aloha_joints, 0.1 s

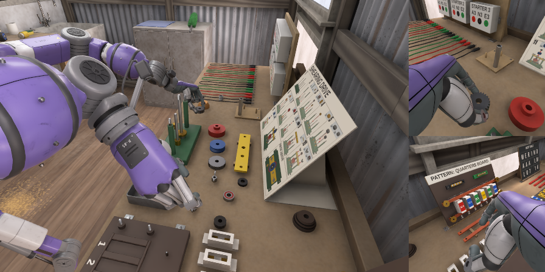R joints 141 36 -106 108 -121 95 -26, 603 -156 239, 54 18 -82, 31 -95 0, 25, tips 16 19 106, 16 74 108, 6 44 74, -10 40 66. L joints 117 70 -109 84 52 -30 103, 637 432 68, 43 -38 -82, -67 -75 0, 18, tips 15 -24 124, 15 -70 125, 6 -44 64, -10 -42 57. Torso joints 405. Base. Camera 606 -421 529, 5 82 -58, 100 -6 0
[2.050, 1.219, -1.901, 1.473, 0.899, -0.525, 1.790, 0.18, 0.015, -0.024, 0.124, 0.015, -0.070, 0.125, 0.006, -0.044, 0.064, -0.010, -0.042, 0.057, 2.453, 0.623, -1.849, 1.885, -2.111, 1.656, -0.462, 0.26, 0.016, 0.019, 0.106, 0.016, 0.074, 0.108, 0.006, 0.044, 0.074, -0.010, 0.040, 0.066, 0.405, 0.000, 0.000, 0.000]

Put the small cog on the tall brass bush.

[2.144, 1.255, -1.837, 1.553, 0.951, -0.706, 1.759, 0.03, 0.017, -0.042, 0.120, 0.018, -0.051, 0.120, 0.006, -0.045, 0.063, -0.010, -0.043, 0.056, 2.453, 0.623, -1.849, 1.885, -2.111, 1.656, -0.462, 0.26, 0.016, 0.019, 0.106, 0.017, 0.073, 0.108, 0.006, 0.044, 0.074, -0.010, 0.040, 0.066, 0.405, 0.000, 0.000, 0.000]
